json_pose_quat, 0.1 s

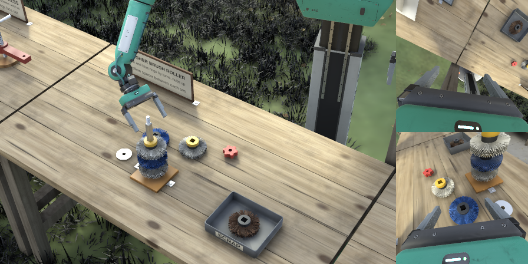R 416 -571 86, 43 67 -61, 84 -54 0, 110. L 474 248 487, 0 0 -100, 0 -100 0, 110. Camera 1862 149 1518, -69 -26 -68, -32 95 -3
{"right": {"position": [0.416, -0.571, 0.086], "rotation": [0.212, -0.787, -0.429, -0.390], "gripper": 0.110}, "left": {"position": [0.474, 0.248, 0.487], "rotation": [0.001, -1.000, 0.000, 0.001], "gripper": 0.110}}

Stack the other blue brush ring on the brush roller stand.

{"right": {"position": [0.412, -0.573, 0.083], "rotation": [0.212, -0.788, -0.428, -0.389]}, "left": {"position": [0.475, 0.249, 0.486]}}
